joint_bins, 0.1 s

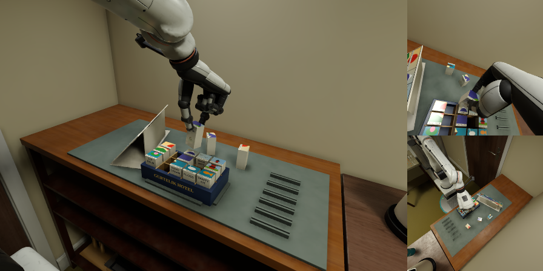R joints -1 -7 117 -23 42 16, 587 7 176, 0 8 -100, 96 -29 -3, 12, tips 21 43 176, 22 90 178, 10 64 90, -15 60 80, -31 60 72. Torso joints 412. Base. Camera 80 -277 436, 79 40 -46, 47 -88 5

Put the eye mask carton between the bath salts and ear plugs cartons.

139 124 131 153 130 88 0 128 128 128 128 128 128 128 128 128 128 128 128 128 128 128 128 128 128 128
